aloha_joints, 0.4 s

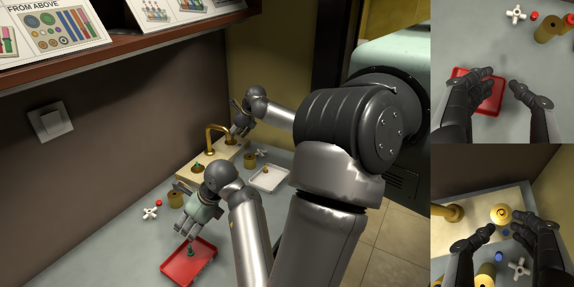R joints 31 -12 -18 78 46 -78 57, 712 -81 87, 50 4 -86, 12 -99 2, 26, tips 0 -21 145, 23 26 146, 0 22 146, -23 26 146. L joints -16 35 -16 137 44 -93 103, 417 331 79, 44 20 -88, 42 -91 0, 25, tips 0 21 145, 23 -25 147, 0 -22 146, -23 -25 147. Torso joints 809. Base. Camera -93 556 664, 72 -47 -51, -59 -80 -9
[-0.284, 0.603, -0.285, 2.399, 0.773, -1.627, 1.794, 0.20, 0.000, 0.021, 0.145, 0.023, -0.025, 0.147, 0.000, -0.022, 0.146, -0.023, -0.025, 0.147, 0.539, -0.203, -0.311, 1.363, 0.798, -1.358, 0.988, 0.21, 0.000, -0.021, 0.145, 0.023, 0.026, 0.146, 0.000, 0.022, 0.146, -0.023, 0.026, 0.146, 0.809, 0.000, 0.000, 0.000]

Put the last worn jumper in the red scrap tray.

[0.033, 0.448, -0.398, 2.221, 0.652, -1.720, 1.725, 0.21, 0.000, 0.023, 0.145, 0.023, -0.022, 0.147, 0.000, -0.021, 0.147, -0.023, -0.021, 0.147, 0.434, -0.044, -0.581, 1.601, 1.001, -1.495, 1.000, 0.21, 0.000, -0.023, 0.145, 0.023, 0.021, 0.146, 0.000, 0.021, 0.147, -0.023, 0.022, 0.146, 0.809, 0.000, 0.000, 0.000]
